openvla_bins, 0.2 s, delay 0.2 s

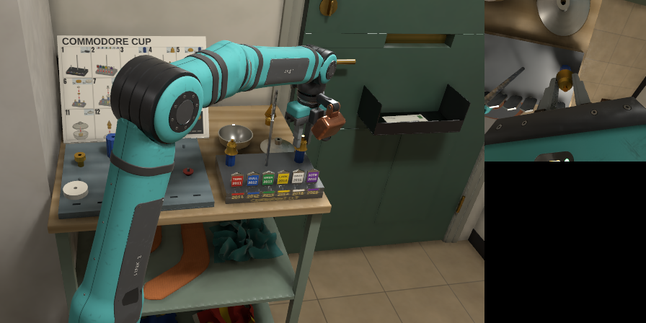R 162 -56 1358, -9 82 57, 81 -27 51, 26. Camera 1590, 8 -82 -57

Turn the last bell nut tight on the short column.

128 128 128 125 164 152 46
